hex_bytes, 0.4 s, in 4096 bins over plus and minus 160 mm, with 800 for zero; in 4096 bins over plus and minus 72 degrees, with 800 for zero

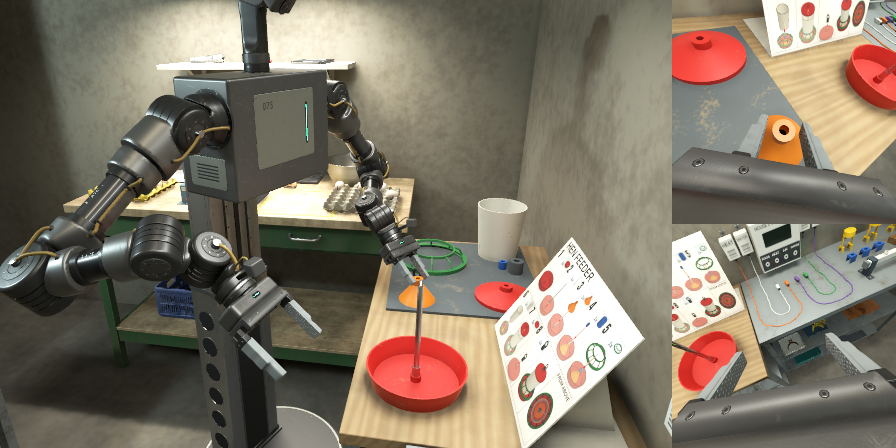R -70 466 651, 71 62 -33, -42 0 -91, 110. L 224 636 1224, 49 64 -60, -78 0 -63, 45. Base. Camera 713, 0 36 93, 100 1 0

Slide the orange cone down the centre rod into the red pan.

8008008008008008000007FB80081E800800800CDC800800800
